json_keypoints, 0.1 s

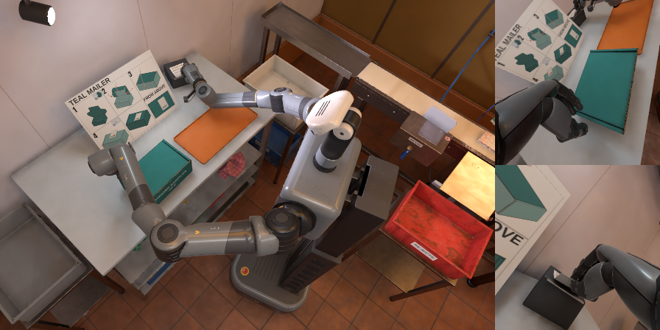R 781 -444 970, 57 -42 -71, 56 -43 71, 0, tips 17 39 122, 24 51 124, 6 54 124, -13 48 121. L 668 176 1036, -21 20 -96, -56 78 28, 26, tips 17 -25 124, 25 -68 125, 6 -68 125, -15 -69 121. Base. Camera 127 543 2156, 13 -48 -87, -91 -40 9
{"right": {"points": [712.9, -392.9, 1054.2, 775.6, -439.4, 962.5, 786.9, -447.9, 976.7], "thumb": [16.9, 39.2, 122.3], "index": [23.9, 51.3, 124.2], "middle": [5.6, 53.6, 123.6], "ring": [-12.7, 48.2, 120.7]}, "left": {"points": [693.0, 152.3, 1150.7, 654.9, 193.8, 1042.2, 681.0, 157.8, 1029.2], "thumb": [17.0, -25.3, 123.6], "index": [25.4, -67.9, 125.0], "middle": [5.6, -68.3, 125.0], "ring": [-14.5, -68.5, 120.9]}, "base": [0.0, 0.0, 0.000]}

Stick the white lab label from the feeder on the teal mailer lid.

{"right": {"points": [700.8, -384.6, 1092.1, 763.6, -431.2, 1000.5, 774.8, -439.7, 1014.6], "thumb": [17.9, 45.2, 120.2], "index": [23.0, 45.6, 122.3], "middle": [5.6, 52.3, 123.1], "ring": [-12.9, 47.5, 120.5]}, "left": {"points": [692.1, 152.5, 1151.3, 654.1, 194.2, 1042.9, 680.3, 157.9, 1029.7], "thumb": [17.1, -24.9, 123.9], "index": [25.5, -68.1, 125.0], "middle": [5.6, -67.9, 124.8], "ring": [-14.9, -68.4, 120.9]}, "base": [0.1, 0.0, 0.000]}
